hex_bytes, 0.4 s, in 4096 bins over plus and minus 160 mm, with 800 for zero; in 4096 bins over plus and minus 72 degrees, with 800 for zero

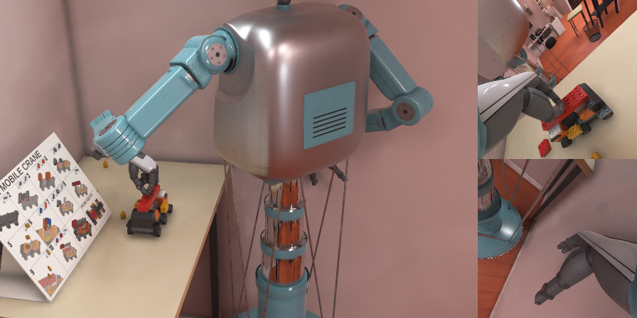R 299 995 1809, 41 91 -5, -78 37 51, 96, tips 15 -12 123, 21 106 124, 4 106 125. L -278 871 1523, -1 100 1, -99 -1 16, 0, tips 15 -45 120, 17 -53 124, 6 -44 70. Base. Camera 982, 0 45 89, 100 1 0

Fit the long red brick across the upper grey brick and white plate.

8008008008008008000008008008008008008008008008007F27CC6A9802804801FFF7F88648277E578A8298017FF7F3800800800
